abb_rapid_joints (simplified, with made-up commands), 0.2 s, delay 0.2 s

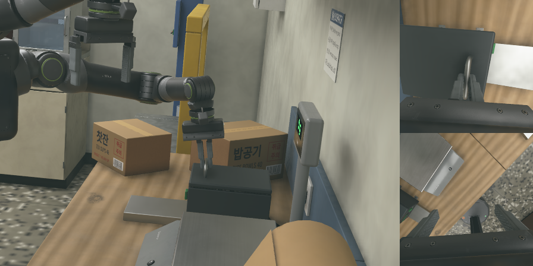R joints 122 -7 4 27 -116 32, 599 79 456, 0 0 -100, 0 -100 0, 110. L joints 10 79 103 73 -95 -31, 445 546 163, 15 10 -98, -69 -70 -18, 10. Torso joints 736. Camera 1699 -679 701, -70 67 -25, 67 74 9
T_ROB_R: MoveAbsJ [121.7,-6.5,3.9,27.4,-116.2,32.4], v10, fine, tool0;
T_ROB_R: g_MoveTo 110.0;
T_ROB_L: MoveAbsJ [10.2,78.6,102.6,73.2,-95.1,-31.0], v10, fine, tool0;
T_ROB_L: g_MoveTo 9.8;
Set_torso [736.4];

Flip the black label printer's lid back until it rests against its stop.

T_ROB_R: MoveAbsJ [122.8,-6.5,1.8,27.5,-115.2,31.8], v50, fine, tool0;
T_ROB_L: MoveAbsJ [9.8,80.6,103.5,74.1,-93.8,-30.2], v40, fine, tool0;
T_ROB_L: g_MoveTo 0.2;
